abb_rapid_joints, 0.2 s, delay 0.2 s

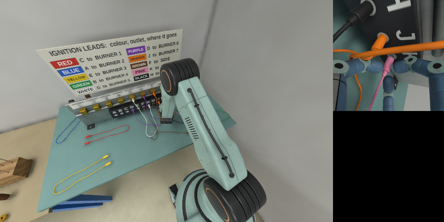R joints -5 49 117 26 -58 38, 609 -40 888, 85 -30 -43, 8 -74 67, 19, tips 0 -18 133, 15 8 133, -15 9 133. Torso joints 301. Base. Camera 40 181 1547, 57 -24 -78, -38 -92 0
MoveAbsJ [-4.7,49.0,117.2,25.9,-57.7,37.8], vmax, fine, tool0;
g_MoveTo 19.3;
Set_thumb [0.0,-18.3,132.5];
Set_index [14.9,8.3,132.5];
Set_middle [-15.2,8.8,132.6];
Set_torso [300.9];
Set_base [0.0,0.0,0.0];

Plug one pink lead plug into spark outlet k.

MoveAbsJ [3.0,49.0,120.1,1.7,-60.6,50.8], vmax, fine, tool0;
g_MoveTo 18.9;
Set_thumb [0.0,-18.2,132.7];
Set_index [14.3,8.9,132.7];
Set_middle [-15.1,8.9,132.5];
Set_base [0.2,0.0,0.0];
